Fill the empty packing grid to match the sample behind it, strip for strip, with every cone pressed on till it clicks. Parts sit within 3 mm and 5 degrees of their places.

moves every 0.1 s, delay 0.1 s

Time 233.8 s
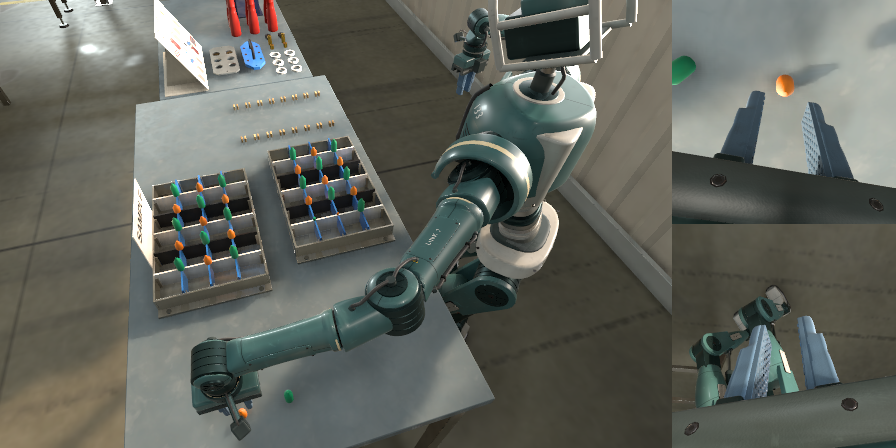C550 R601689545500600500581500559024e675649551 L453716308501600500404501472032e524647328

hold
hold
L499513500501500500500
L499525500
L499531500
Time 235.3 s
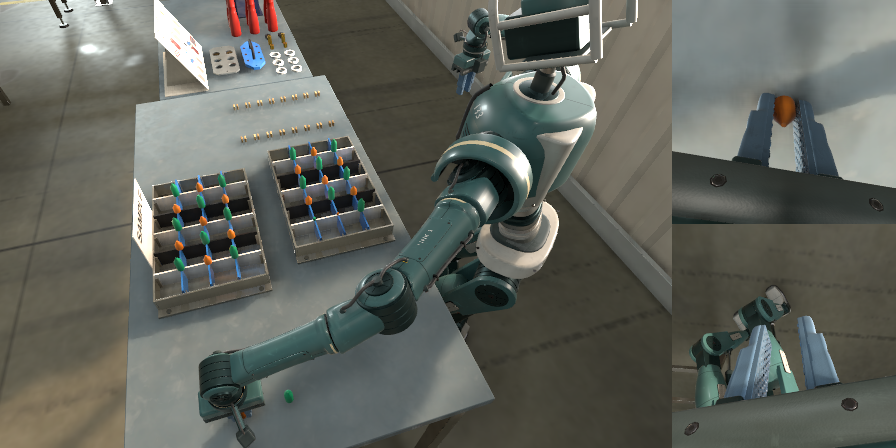C550 R601689545500600500581500559024e675649551 L453729308500600500404500472017e521651331

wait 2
L500486500
L501471501
L503458507
L507456516
L513469531
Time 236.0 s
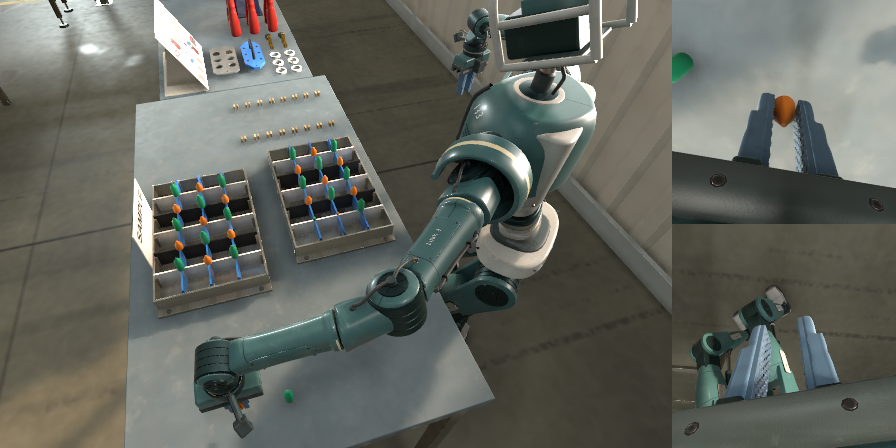C550 R601689544500600500581500559024e675649551 L453716310500600500404500472017e524647328

L518486546500500499500
L521496554e520488490
L522499554
L522500554
L522501554
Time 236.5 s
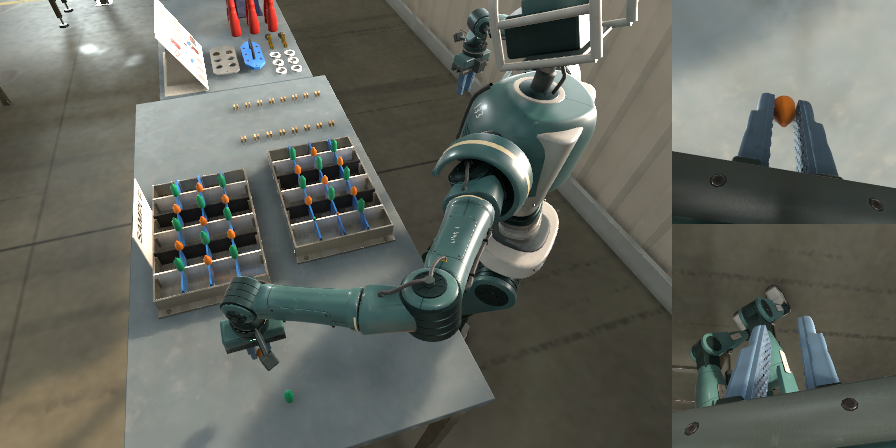C550 R601689544500600500581500559024e675649551 L463710335500600500404500472017e535638322

L521500555
L521500555
L521500554
L521500554
L521500554
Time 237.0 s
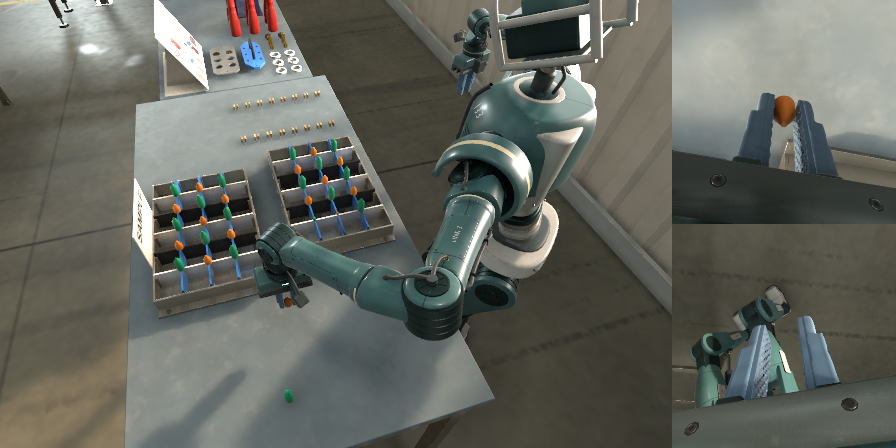C550 R601689544500600500581500559024e675649551 L476709367500600500404500472017e534638322

L521500554
L521499554
L521499554
L521499554500500500500
L522500554
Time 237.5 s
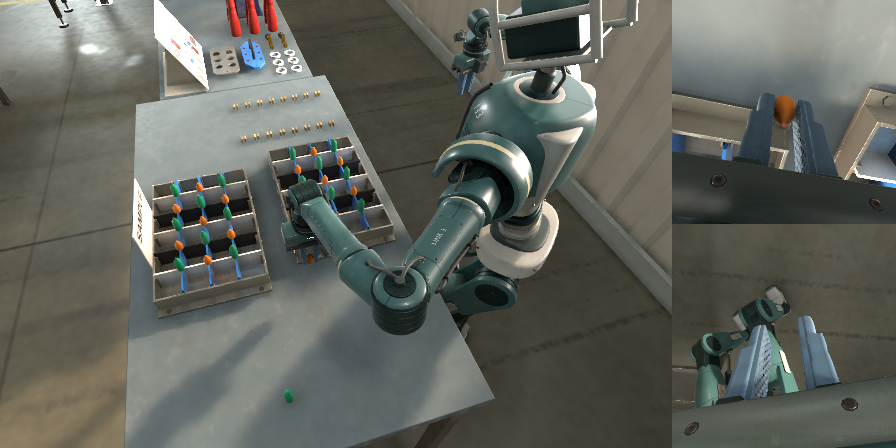C550 R601689544500600500581500559024e675649551 L487709396500600500404500472017e521648330

L521500554e467525533
L521499553e468523536
L521499553e468521544
L521500552e471521546
L516499543
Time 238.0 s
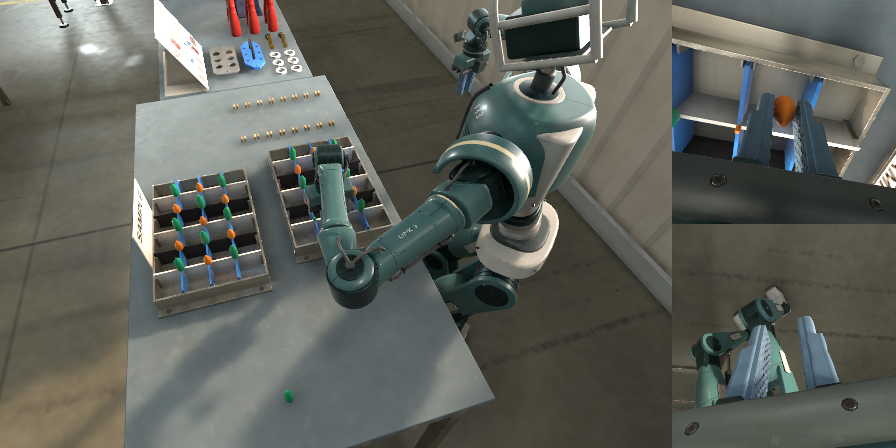C550 R601689544500600500581500559024e675649551 L497709422500600500404500472017e507658345

L512500531
L507504516
L503507505
L500505500
hold
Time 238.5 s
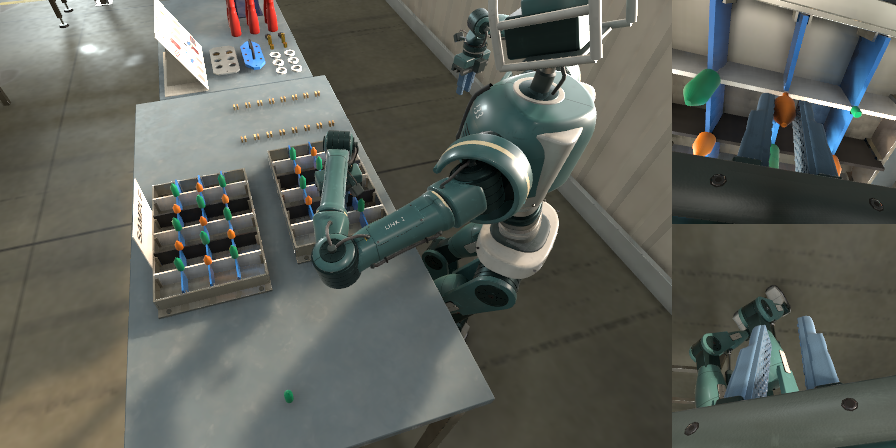C550 R601689545500600500581500559024e675649551 L502710434500600500404501472017e501664359

hold
L500500500
L500501500
L500502500
L500504499
L499506499
L499508500
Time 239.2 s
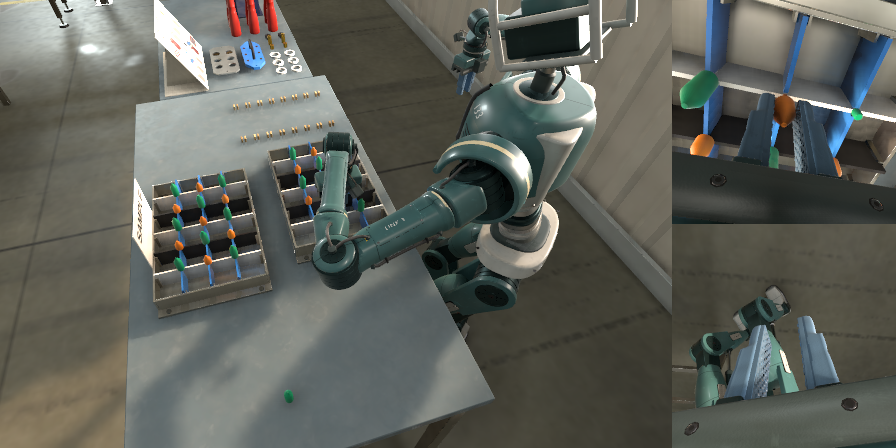C550 R601689545500600500581500559024e675649551 L501711433500600501404501472017e501664358

hold
L500502500
hold
hold
L500505500
L500511500
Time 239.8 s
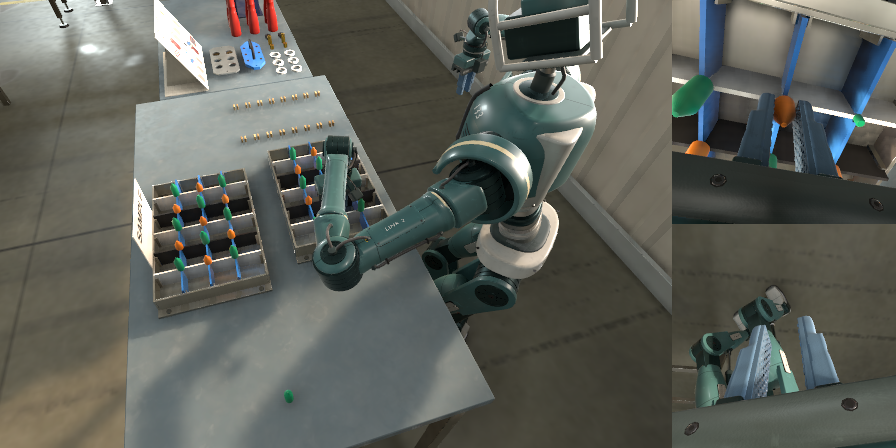C550 R601689544500600500581500559024e675649551 L501713433500600501404501472017e501665358

L500513500
L500513499
L500507499
L500498499
L500496499
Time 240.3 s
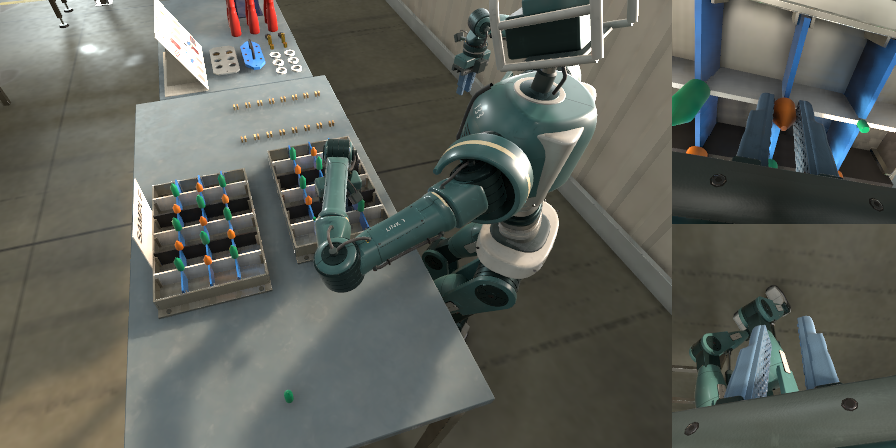C550 R601690545500600500581500559024e675649551 L501715433500600501404500472018e502666358

hold
hold
hold
L500499500499500500510
L500499500499500500508
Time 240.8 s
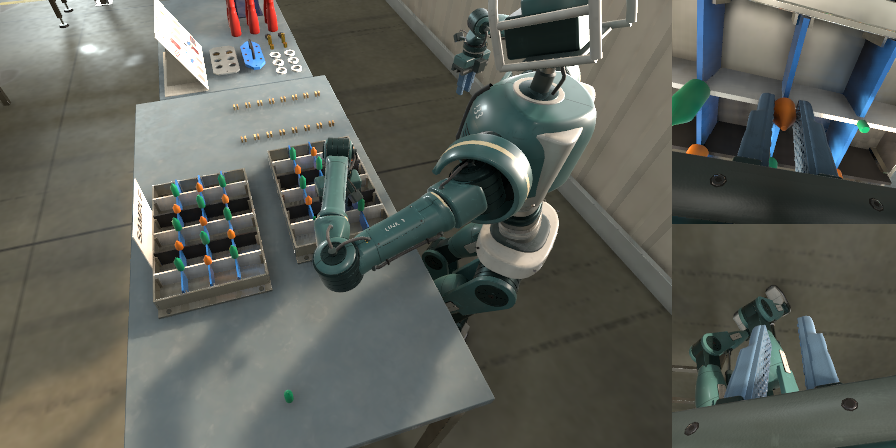C550 R601689545500600500581500559024e675649551 L501715433500600501404501472017e501665358

hold
hold
L500499499500500500505
L503492492
L504484482
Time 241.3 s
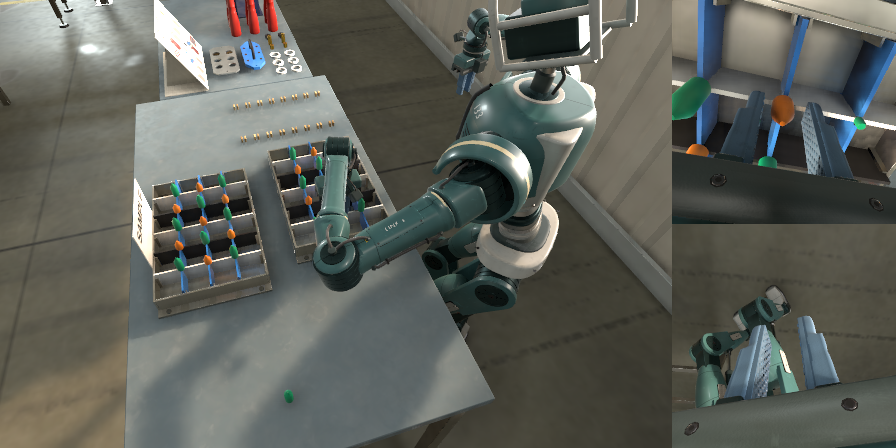C550 R601689545500600500581500559024e675649551 L501714433501600500404500472032e501665358

L502482468
L497485457
L492492450
L489497448
L487499448
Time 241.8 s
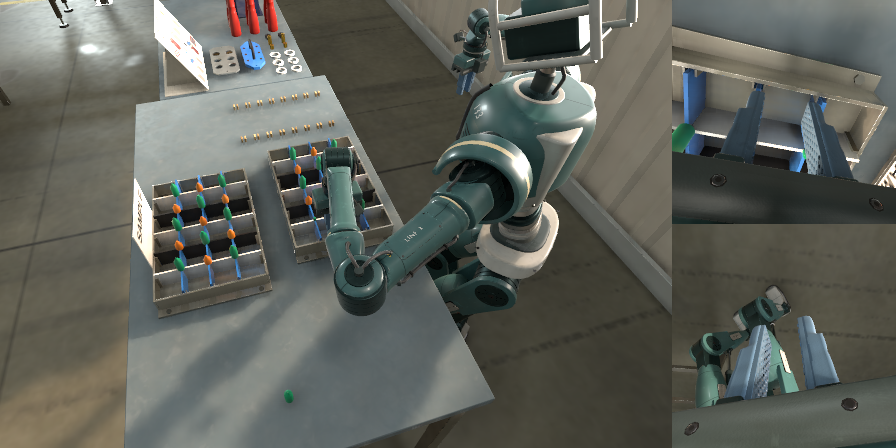C550 R601689544500600500581500559024e675649551 L500707412500600500404500472032e511656341

L487499448
L487499448
L487500448
L487500449
L486499449
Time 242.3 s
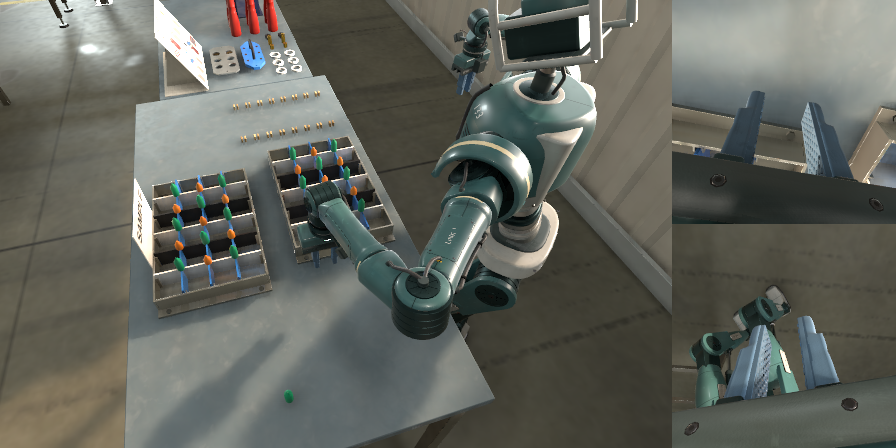C550 R601689544500600500581500559024e675649551 L493707384500600500404500472032e532640323

L487499448e529484490
L487499448
L487499448
L487500448
L487500449
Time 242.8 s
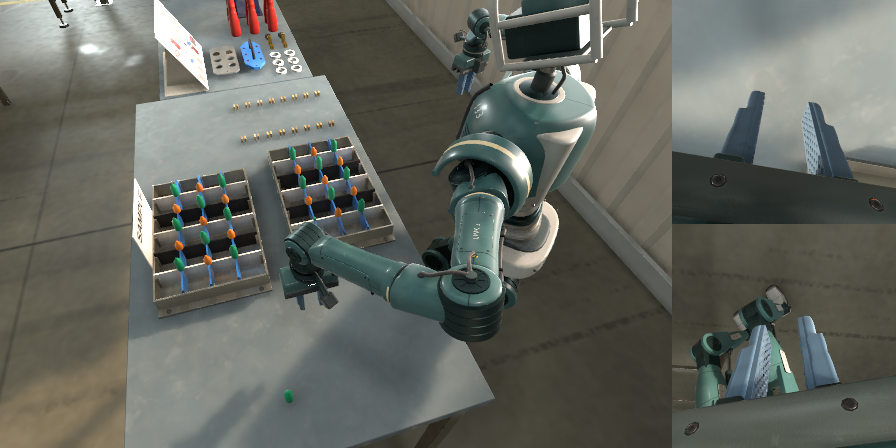C550 R601689544500600500581500559024e675649551 L486706356500600500404501472032e547630318

L486500449
L486501448e505502498
L487504449
L488513453
L489522458
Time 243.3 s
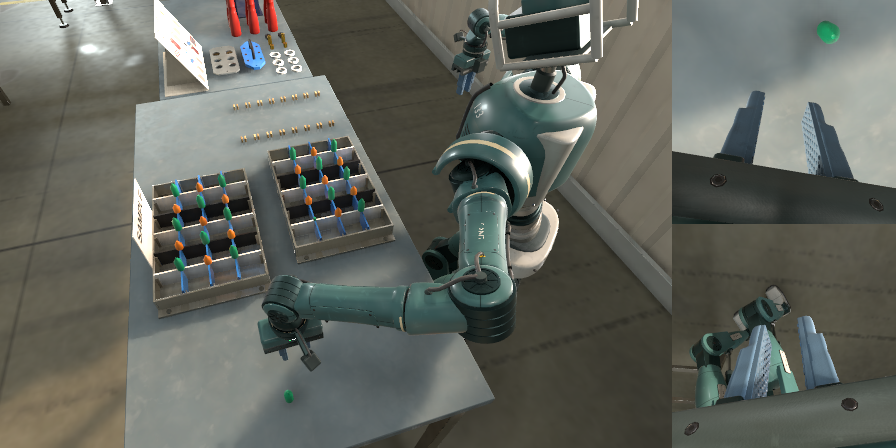C550 R601689544500600500581500559024e675649551 L479708326501600500404501472032e549630318

L491524468
L494520479
L498511490
L499504497
L500500499500500500500
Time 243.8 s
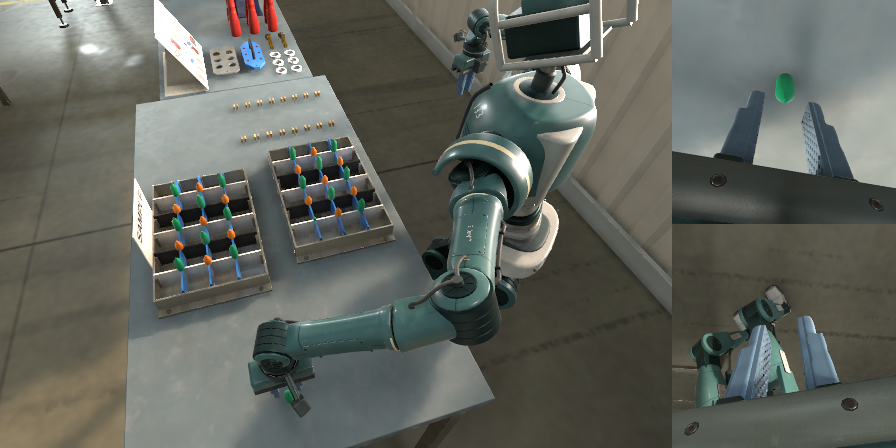C550 R601689544500600500581500559024e675649551 L476717316501600500404500472032e545633318

L500500500
hold
L500502501
L500512500
L500524500
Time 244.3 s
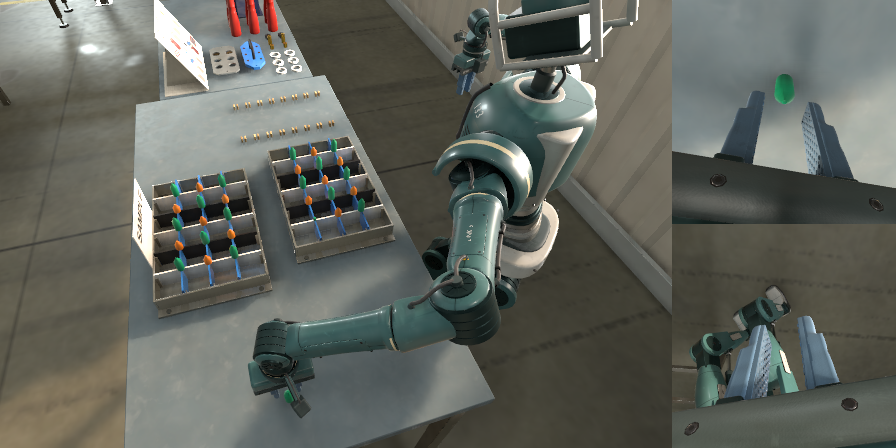C550 R601689545500600500581500559024e675649551 L476717316500600500404500472032e545633318

L500529500
L500526500
L500515500
L500505500
hold
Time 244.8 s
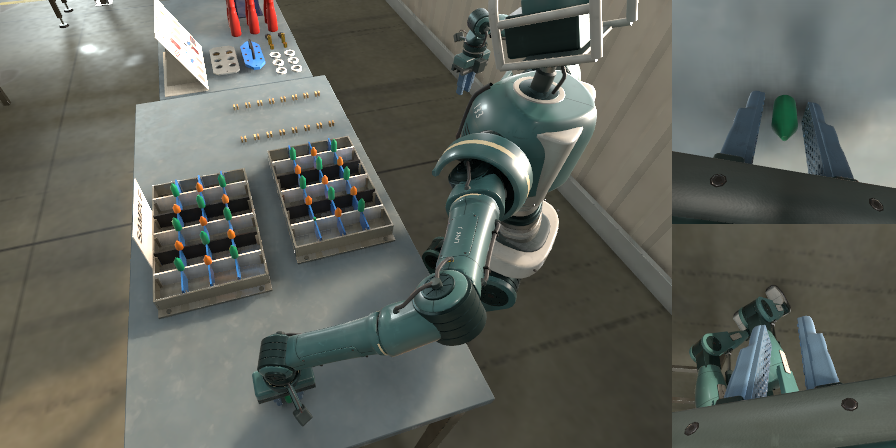C550 R601689544500600500581500559024e675649551 L476729316501600500404501472032e541636319

L500500500500500500468
hold
hold
hold
hold
hold
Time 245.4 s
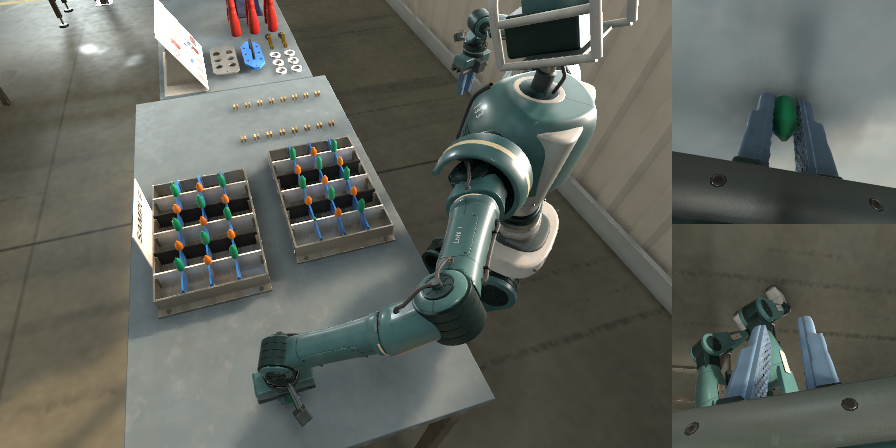C550 R601689545500600500581500559024e675649551 L476729316501600500404501472017e541636319

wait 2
L500488500
L500474501e513496496
L501461505e518493495
L502456513e516488497
L503467529e510489499
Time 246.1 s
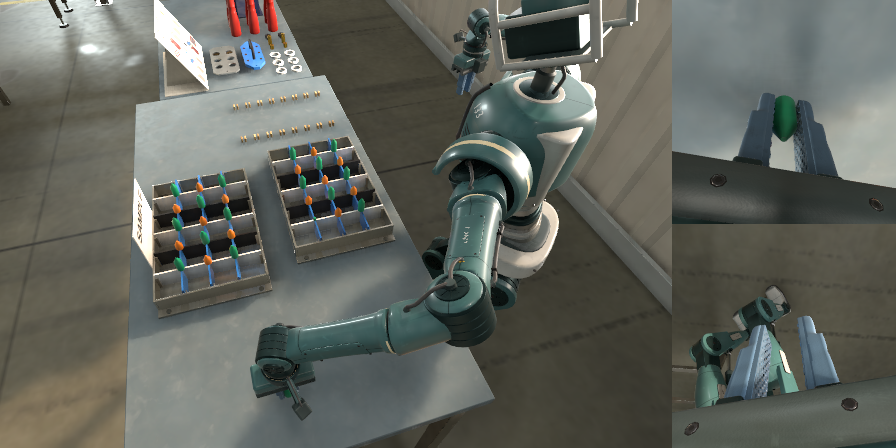C550 R601689544500600500581500559024e675649551 L476719317500600500404500472017e545634318

L504484544e503496500
L504495552e497500501
L505498554e493501502
L505499555e491503502
L505499554e487507503
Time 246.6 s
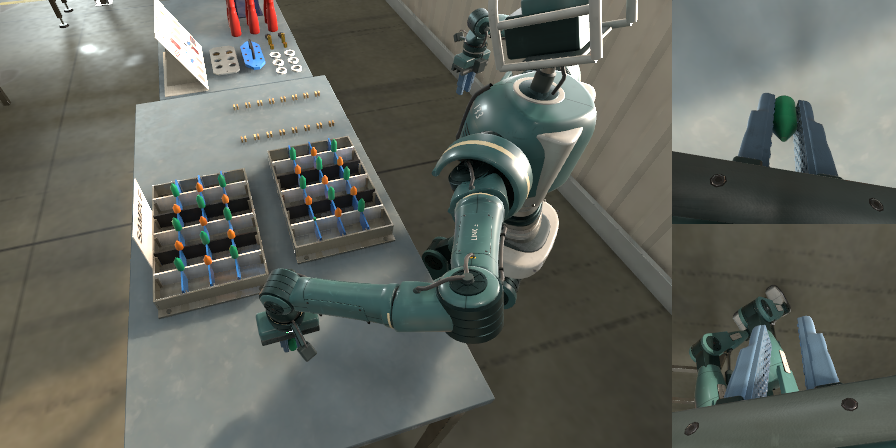C550 R601689544500600500581500559024e675649551 L478710339500600500404500472017e546631318

L505500554e483512504
L504500554e479514506
L504499554
L505499554
L505500554
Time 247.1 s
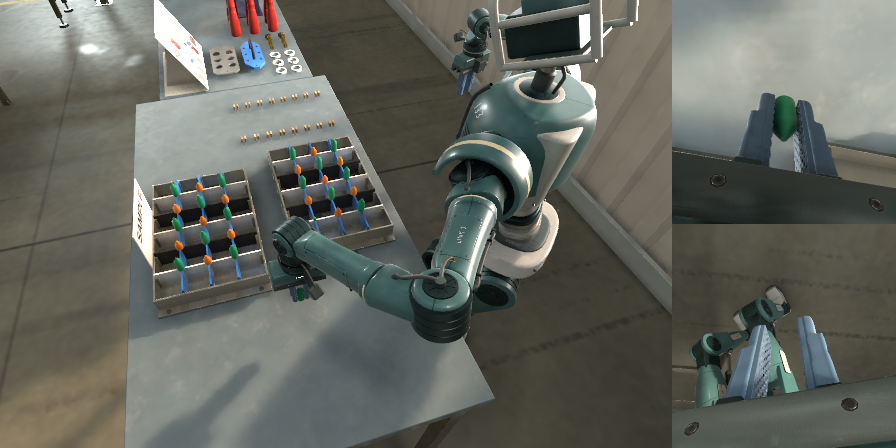C550 R601689544500600500581500559024e675649551 L480709368500600500404500472017e536637321

L505500554
L505499554
L505499554
L504499554
L504499554
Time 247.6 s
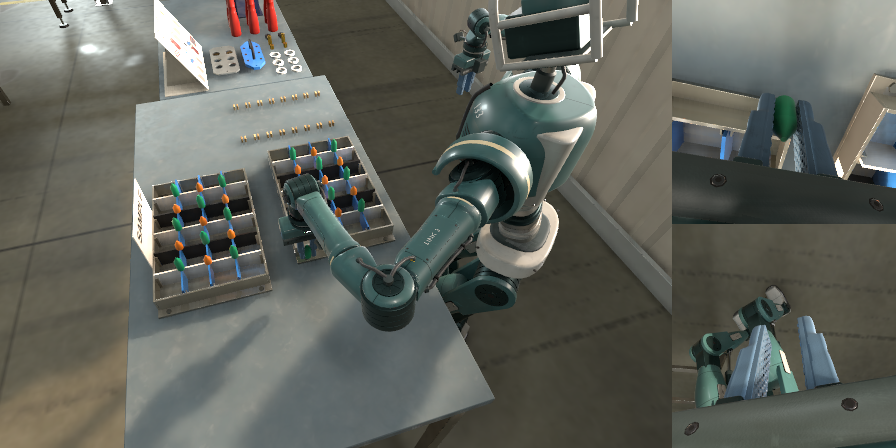C550 R601689544500600500581500559024e675649551 L483709398501600500404501472017e519649332

L505499553
L505499551
L504499542
L503501530
L501504516
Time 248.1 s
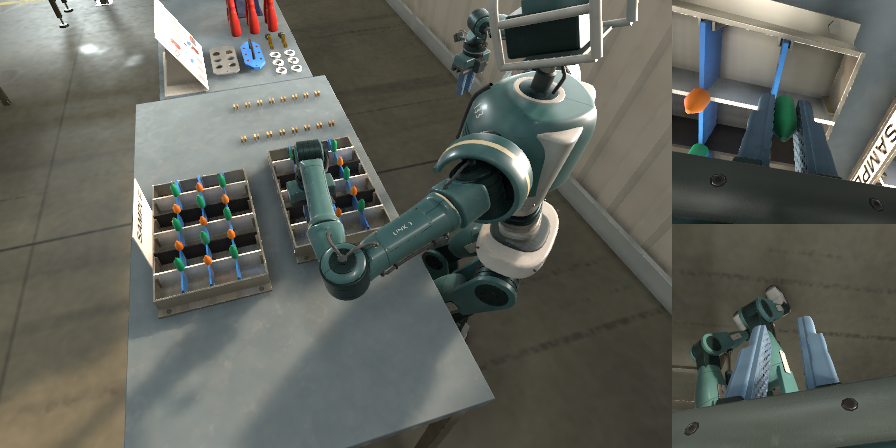C550 R601689545500600500581500559024e675649551 L485708424501600500404501472017e504660352

L500507505
hold
hold
L500500500
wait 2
L500502500
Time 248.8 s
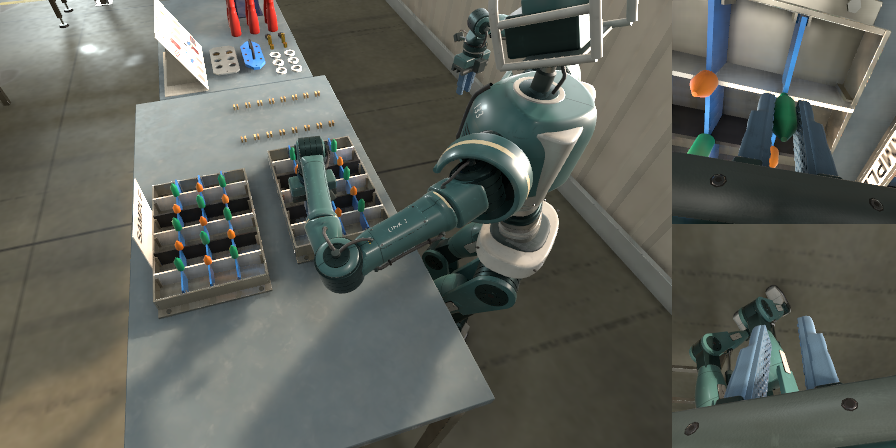C550 R601689544500600500581500559024e675649551 L486710429501600500404501472017e502662355

L500504501
L500507501
L500508500
L500506500
hold
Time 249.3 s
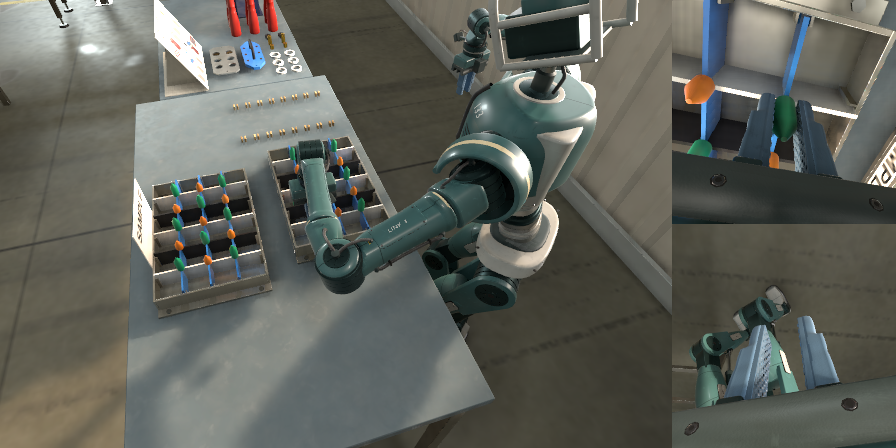C550 R601689544500600500581500559024e675649551 L486714429501600500404501472017e502663355

L500500500
hold
L500500500
L500505500
L500510500
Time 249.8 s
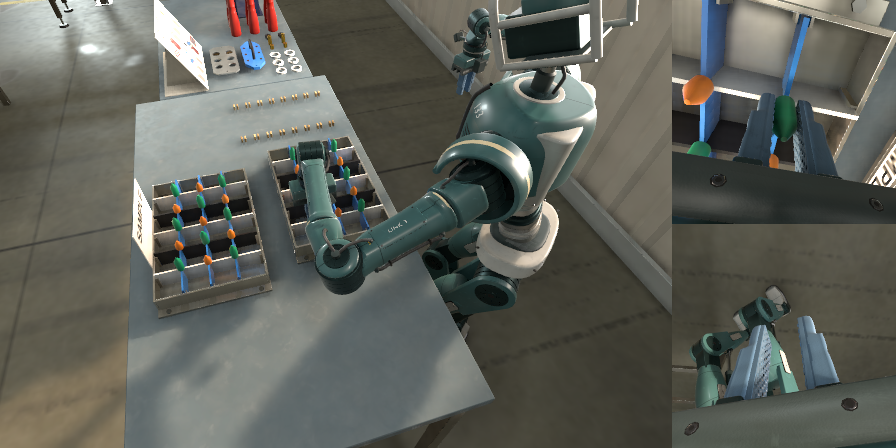C550 R601689544500600500581500559024e675649551 L486714429501600500404501472017e502663355

L500512500
L500515499
L500508499
L501502499
L501500499
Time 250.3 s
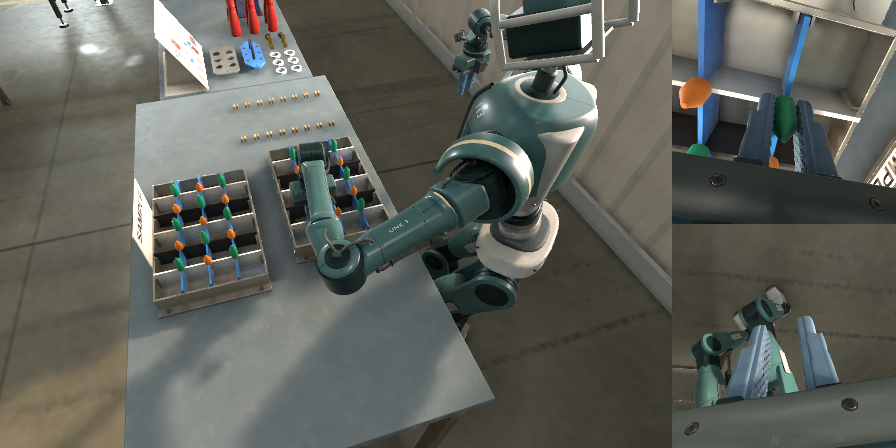C550 R601690544500600500581500559024e675649551 L486715429500600501404500472017e503664355

hold
hold
hold
L500500500499500500510
L500500500499500500508
hold
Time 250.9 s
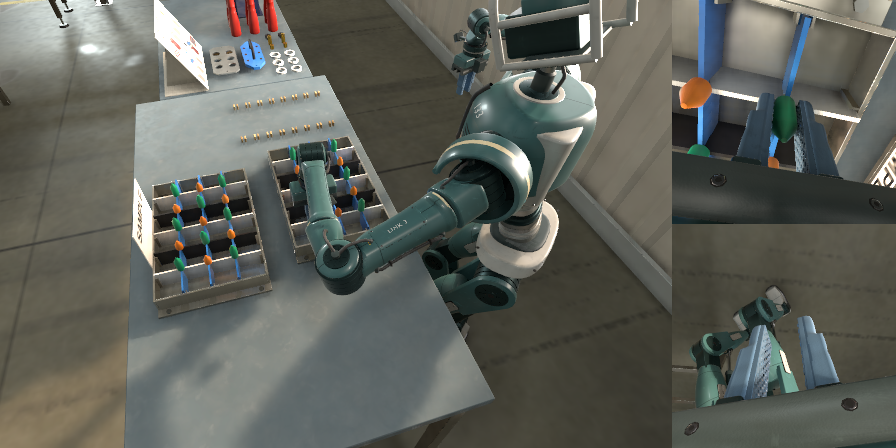C550 R601689545500600500581500559024e675649551 L486715429500600500404500472023e502664355

hold
L500498500500500500507
L500489500
L500478500e497489500
L500465499
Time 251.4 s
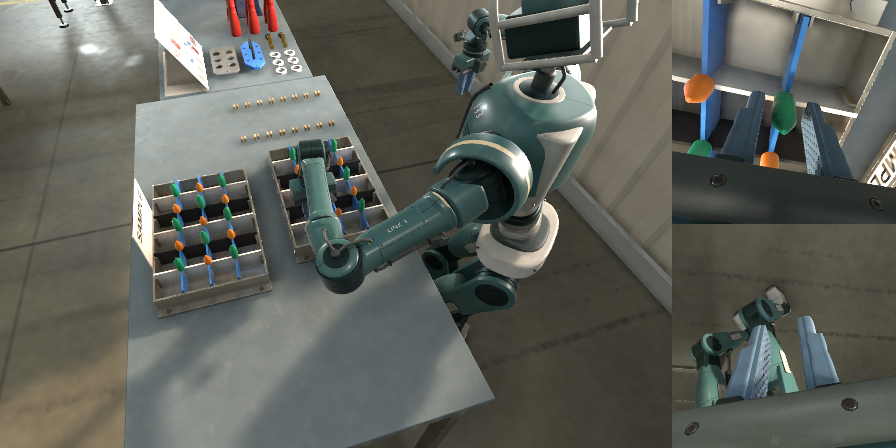C550 R601689544500600500581500559024e675649551 L486712429500600500404500472032e502663356

L501458497500500500540
L505460486500500500540
L509467473500500500540
L512477462
L513485456
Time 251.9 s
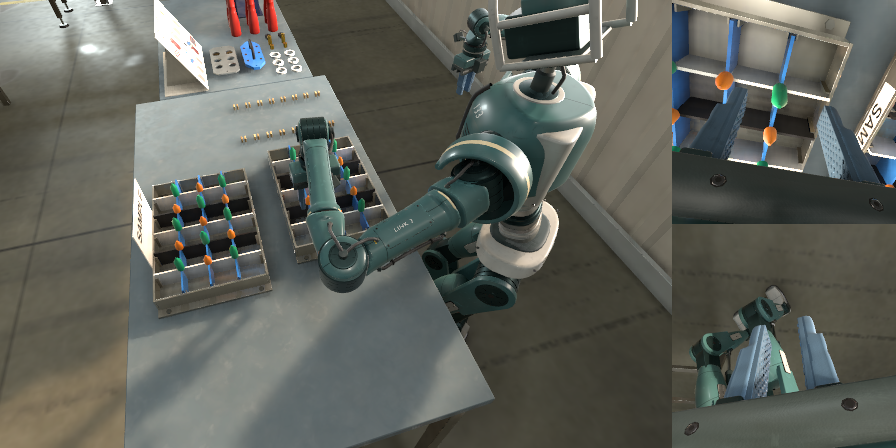C550 R601689545500600500581500559024e675649551 L488692421500600500404500472063e503655351

L514490455
L513490457
L511492465
L507495476
L504498488
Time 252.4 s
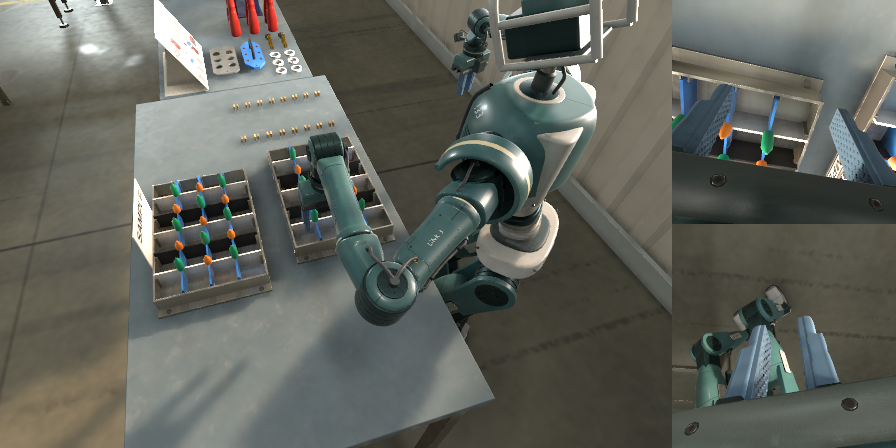C550 R601689544500600500581500559024e675649551 L495687400500600501404500472080e520646331

L501499496
hold
hold
hold
hold
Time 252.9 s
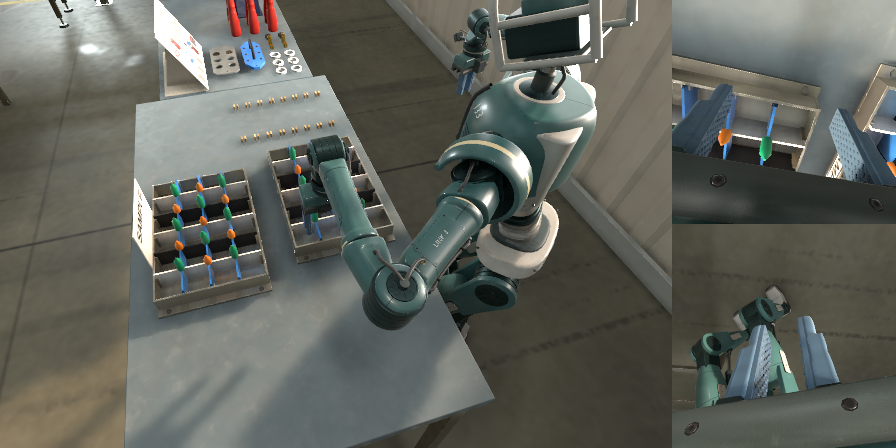C550 R601689544500600500581500559024e675649551 L495686398500600500404500472080e523645329

hold
hold
hold
hold
hold
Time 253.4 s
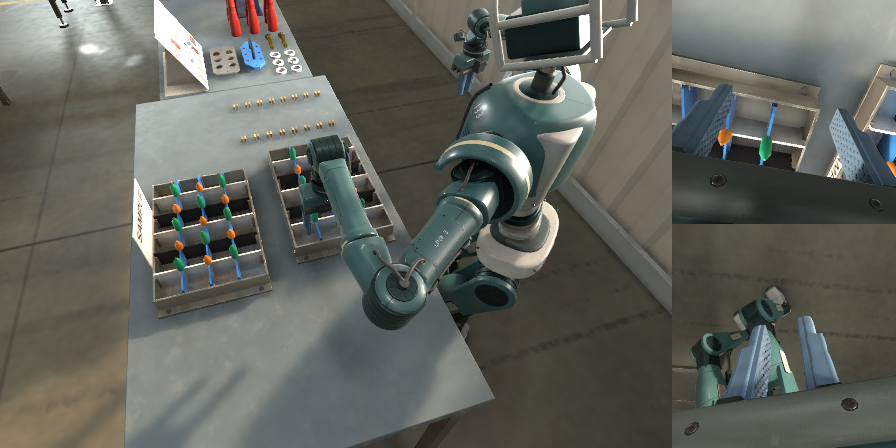C550 R601689544500600500581500559024e675649551 L495686398500600500404500472080e523645329

done
